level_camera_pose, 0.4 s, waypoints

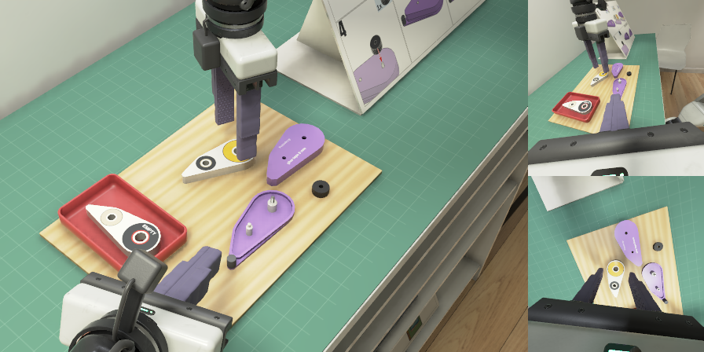R -22 594 628, 0 100 0, 42 0 -91, 60. L -43 556 395, 29 49 82, 94 0 -33, 0. Base. Camera 652, 2 73 68, 100 -3 0
R495649407500600500542500409060 L489639349529549582594500467000 B500500500

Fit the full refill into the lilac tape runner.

R495657407500600500543500410060
